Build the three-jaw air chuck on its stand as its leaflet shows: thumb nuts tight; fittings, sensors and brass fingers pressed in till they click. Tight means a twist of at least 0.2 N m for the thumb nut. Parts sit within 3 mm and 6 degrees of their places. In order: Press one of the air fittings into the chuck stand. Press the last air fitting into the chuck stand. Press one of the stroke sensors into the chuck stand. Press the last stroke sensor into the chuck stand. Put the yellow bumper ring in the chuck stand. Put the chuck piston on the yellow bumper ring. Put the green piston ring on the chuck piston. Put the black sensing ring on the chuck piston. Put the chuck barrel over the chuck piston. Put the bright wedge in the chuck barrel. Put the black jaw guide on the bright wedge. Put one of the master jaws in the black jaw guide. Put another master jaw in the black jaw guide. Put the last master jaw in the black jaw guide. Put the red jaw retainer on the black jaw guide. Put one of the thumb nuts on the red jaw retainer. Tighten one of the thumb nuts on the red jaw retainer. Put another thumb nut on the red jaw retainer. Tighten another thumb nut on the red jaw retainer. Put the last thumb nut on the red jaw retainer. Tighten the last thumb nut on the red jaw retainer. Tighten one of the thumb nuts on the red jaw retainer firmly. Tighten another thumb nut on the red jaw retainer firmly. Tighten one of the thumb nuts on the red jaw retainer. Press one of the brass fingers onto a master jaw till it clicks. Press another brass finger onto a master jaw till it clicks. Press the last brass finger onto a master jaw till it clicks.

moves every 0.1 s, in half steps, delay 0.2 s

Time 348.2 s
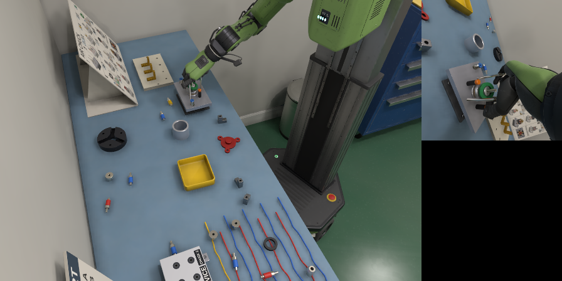C549 R478707501466587535429500429026t516518607i516575608m507544567r490541560e540682567

Rt501499500i500501500
hold
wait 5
R500486498500504500500
R500472498500508500500
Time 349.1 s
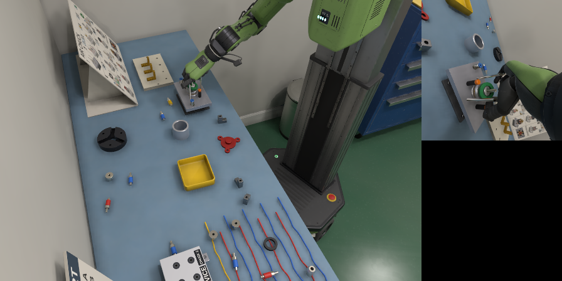C549 R478707501466587535429500429031t516515607i516578608m507544567r490541560e540682567

R500462498500510500500m500500502r500499502
R500460500500512500500t500501500m500499504r500499504
R498460500500510500500m500499505r500499504
R498464500500510500500i500500499m500500504r500500503
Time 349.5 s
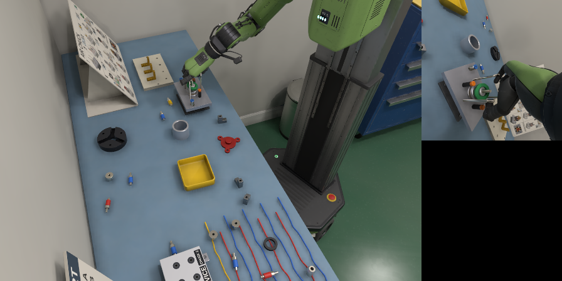C549 R478701501468587536426500433031t516515607i516578608m507544568r490541561e537683563

R500478500r500500502
Rm500500502
Rr500500501
hold
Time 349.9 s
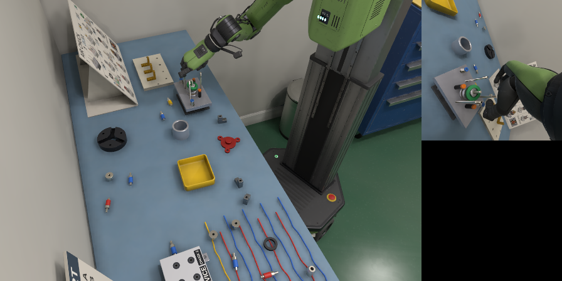C549 R478695501470588538422500438030t516516607i516578607m507544573r490540565e534683560

hold
Rt501498504i499503506
Rt502491512i498512514
Rt501482516i499521516
Rt497476512i500523510
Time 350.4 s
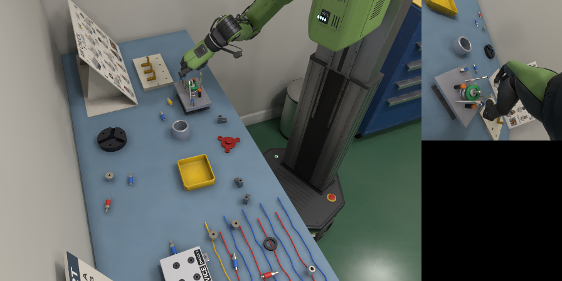C549 R478695501470587538422500438032t516515609i515580611m507543574r490540566e534683560

Rt499481505
Rt499489500i501506500
hold
hold
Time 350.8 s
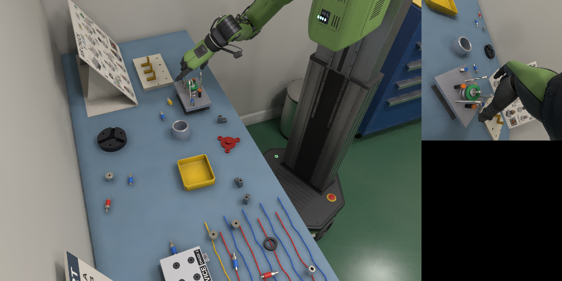C549 R478695501470587538422500438069t515490624i515605624m507543574r490540566e534683560

hold
R500490500e500490500
R500474500e500474500
R500458500e498460498
